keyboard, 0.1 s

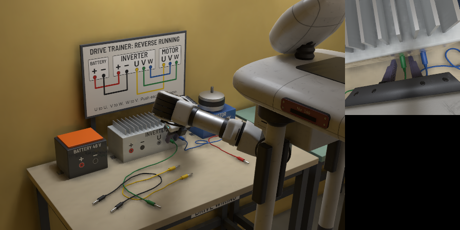R 9 881 1795, -28 87 40, 81 0 58, 32. Base. Camera 942, 1 39 92, 100 -1 0

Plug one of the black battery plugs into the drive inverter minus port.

-
